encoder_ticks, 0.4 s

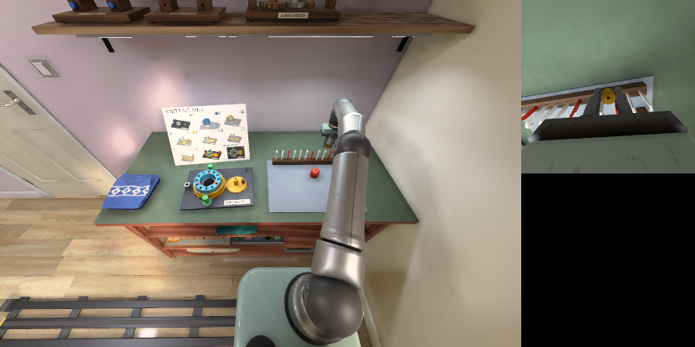R joints 19 67 5 37 -5 76 -11, 731 -211 103, 0 0 -100, -8 -100 0, 26. Torso joints 517. Base. Head 0 50. Camera 10 150 724, 64 0 -77, 0 -100 0
2261,2812,2110,2474,1989,2910,1927,26,517,0,0,2048,2049,2617

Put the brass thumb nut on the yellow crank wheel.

2254,2664,2180,2687,1936,2851,1715,23,516,0,0,2048,2049,2617
